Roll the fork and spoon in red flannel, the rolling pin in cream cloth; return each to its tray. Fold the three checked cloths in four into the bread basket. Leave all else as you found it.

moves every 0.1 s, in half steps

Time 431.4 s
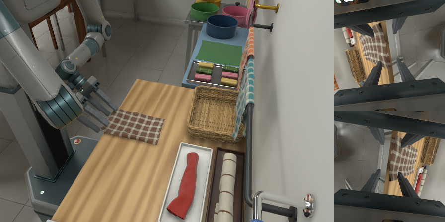C542 R438698443573567486565426483060e429619386 L444699469570567476435574517051e418646566

hold
hold
R518500496e495494486 L518498498
R537498493500500498497e491492471 L537498495500500500497
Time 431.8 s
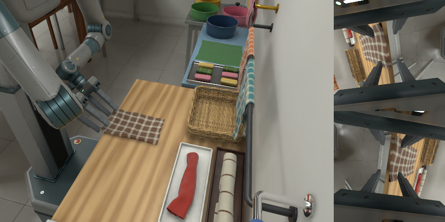C542 R439698443573567486565426483060e428619386 L445699469570567476435574517051e418646566

R541496492e487490467 L541496494
R531496495e486494473 L529496495500500500486
R512492499500500500486e482500480 L510494499
R496492500500500500473e477506484 L496492502500500500491
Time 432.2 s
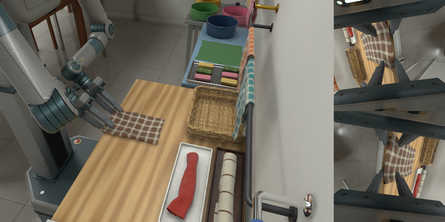C542 R444698442572568486566426483034e426618381 L450699468570567476435574517028e422645566

R488490503e475510486 L490488503
R492486503500500498486e477510488 L492484501500500498491
R490492503e475512490 L492488503
R494492501498500498488e475510490 L494490503500500498489
